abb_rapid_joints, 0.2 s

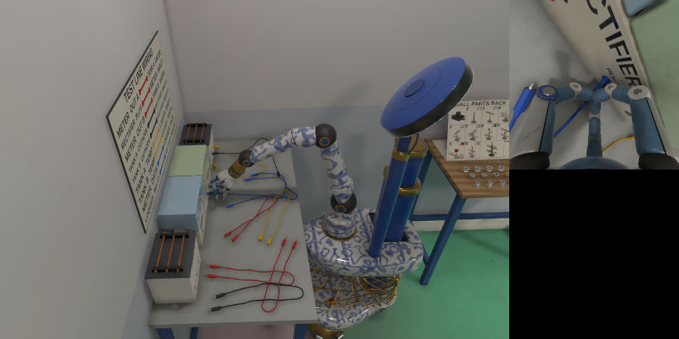R joints 25 14 19 105 -1 24 56, 625 -69 36, 63 -2 -78, 35 -89 31, 0, tips 0 -9 132, 5 3 129, -7 6 133. Torso joints 289. Base. Camera 423 1134 1134, 1 -78 -63, -100 1 -3
MoveAbsJ [25.0,13.5,18.8,104.8,-1.4,23.7,55.9], vmax, fine, tool0;
g_MoveTo 0.3;
Set_thumb [0.0,-9.1,132.5];
Set_index [5.5,2.7,129.1];
Set_middle [-7.4,5.7,133.2];
Set_torso [289.1];
Set_base [0.0,0.0,0.0];

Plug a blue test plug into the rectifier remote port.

MoveAbsJ [25.2,13.5,18.9,105.0,-1.2,23.2,55.6], vmax, fine, tool0;
g_MoveTo 0.0;
Set_thumb [0.0,-10.6,130.4];
Set_index [8.5,5.2,129.6];
Set_middle [-7.4,4.2,129.2];
Set_base [0.2,0.0,0.0];
